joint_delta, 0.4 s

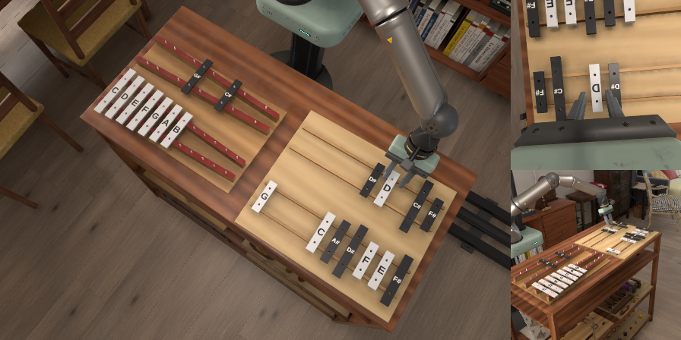R joints -54 53 14 66 -34 56 77, 432 581 927, 34 2 -94, 4 -100 0, 35. Torso joints 521. Base. Camera 900 503 1942, -26 -21 -94, -59 81 -2

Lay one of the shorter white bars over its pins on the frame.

R500530488493492473505500
